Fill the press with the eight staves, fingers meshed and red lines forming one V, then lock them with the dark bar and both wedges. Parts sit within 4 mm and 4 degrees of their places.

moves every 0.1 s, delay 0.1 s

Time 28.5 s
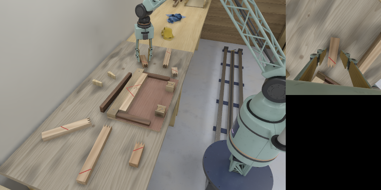C541 R501680565500600500598500517065e578527508

hold
R500500500500500500460
R500501500500500500460
R500501500500500500460
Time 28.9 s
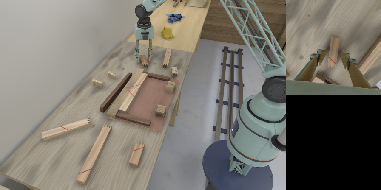C541 R501681565500600500598500517062e578527508

R501500500500500500460
R500500500500500500460
R500500500500500500490
R500500500500500500490
R500500500500500500490
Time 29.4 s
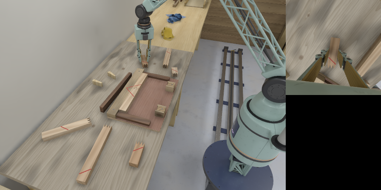C541 R501681565500600500598500517038e578527508

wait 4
R500493500
R500484499
R500471497500498500500
R499463493500495500500
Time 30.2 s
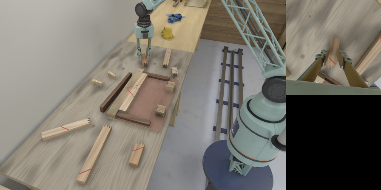C541 R501677565500600501598500518038e579526507

R499463478499487499500
R497471463499478499500
R495482448500469499500
R495490441500464500500
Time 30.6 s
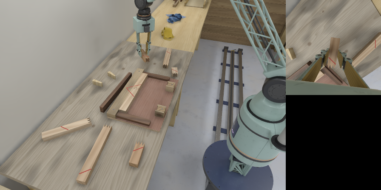C541 R501663554500600501591500541038e584518499

R495497436499461499500
R495499437498461499500
R494500437498461499500
R495500436498461499500
